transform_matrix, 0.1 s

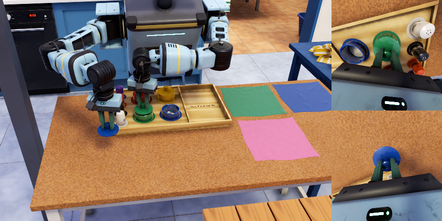R 583 -272 129, 1 0 -100, -26 -97 0, 21. L 405 -130 84, 1 0 -100, -43 -90 0, 21. Base. Camera 1544 -205 838, -81 12 -57, 15 99 0
right matrix: 0.965 -0.261 0.006 0.583 -0.261 -0.965 0.000 -0.272 0.006 -0.002 -1.000 0.129; gripper: 0.021
left matrix: 0.902 -0.432 0.008 0.405 -0.432 -0.902 -0.001 -0.130 0.008 -0.002 -1.000 0.084; gripper: 0.021
base: 0.000 0.000 0.000

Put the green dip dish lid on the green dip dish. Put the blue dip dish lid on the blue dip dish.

right gripper: 0.014
left matrix: 0.902 -0.432 0.008 0.405 -0.432 -0.902 -0.001 -0.130 0.008 -0.002 -1.000 0.080; gripper: 0.015
